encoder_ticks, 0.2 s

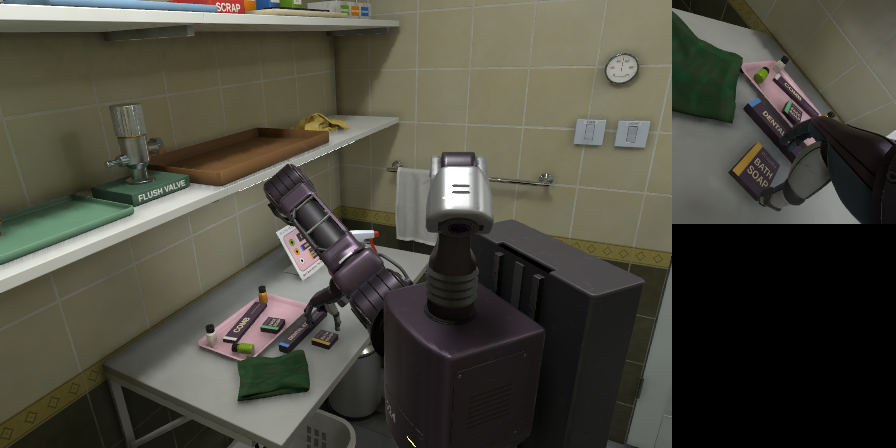R joints 149 54 85 130 119 66 19, 70 -507 895, -4 -4 -100, 72 -70 -1, 60, tips 12 3 105, 20 75 105, 5 75 105, -9 35 54, -18 33 47. Torso joints 641. Base. Camera 368 444 1564, -32 -87 -37, -93 36 -4
3746,2661,3019,3522,3398,2798,2264,60,12,3,105,20,75,105,5,75,105,-9,35,54,-18,33,47,641,0,0,2048

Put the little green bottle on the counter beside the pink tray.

3707,2637,3044,3491,3342,2795,2163,60,12,3,105,20,75,105,5,76,105,-9,34,55,-17,33,48,641,0,0,2048
